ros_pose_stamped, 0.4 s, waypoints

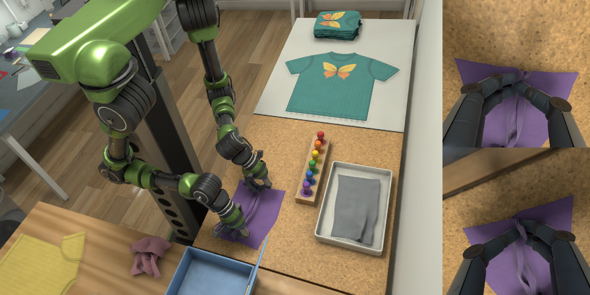R 293 -243 15, -1 1 -100, -97 25 1, 0, tips 0 -3 141, 12 13 145, -12 11 144. L 306 -51 17, 0 0 -100, 100 -3 0, 0, tips 0 5 141, 12 -8 144, -12 -8 144. Camera 664 -714 1096, -39 56 -73, 91 37 -20
right_pose: {position: {x: 0.2931, y: -0.2425, z: 0.0152}, orientation: {x: 0.611, y: -0.791, z: -0.006, w: 0.003}}
right_gripper: {position: 0.0000}
right_thumb: {thumb_x: 0.0000, thumb_y: -0.0030, thumb_z: 0.1411}
right_index: {index_x: 0.0115, index_y: 0.0131, index_z: 0.1449}
right_middle: {middle_x: -0.0115, middle_y: 0.0113, middle_z: 0.1442}
left_pose: {position: {x: 0.3064, y: -0.0506, z: 0.0165}, orientation: {x: -0.717, y: -0.697, z: 0.000, w: 0.001}}
left_gripper: {position: 0.0000}
left_thumb: {thumb_x: 0.0000, thumb_y: 0.0048, thumb_z: 0.1408}
left_index: {index_x: 0.0115, index_y: -0.0081, index_z: 0.1438}
left_middle: {middle_x: -0.0115, middle_y: -0.0079, middle_z: 0.1440}

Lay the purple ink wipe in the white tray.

right_pose: {position: {x: 0.2945, y: -0.2430, z: 0.0131}, orientation: {x: 0.612, y: -0.791, z: -0.004, w: 0.001}}
right_thumb: {thumb_x: 0.0000, thumb_y: 0.0010, thumb_z: 0.1401}
right_index: {index_x: 0.0115, index_y: 0.0065, index_z: 0.1434}
right_middle: {middle_x: -0.0115, middle_y: 0.0073, middle_z: 0.1431}
left_pose: {position: {x: 0.3065, y: -0.0508, z: 0.0214}, orientation: {x: -0.717, y: -0.697, z: 0.000, w: 0.001}}
left_gripper: {position: 0.0414}
left_thumb: {thumb_x: 0.0000, thumb_y: 0.0328, thumb_z: 0.1459}
left_index: {index_x: 0.0115, index_y: -0.0323, index_z: 0.1469}
left_middle: {middle_x: -0.0115, middle_y: -0.0322, middle_z: 0.1470}
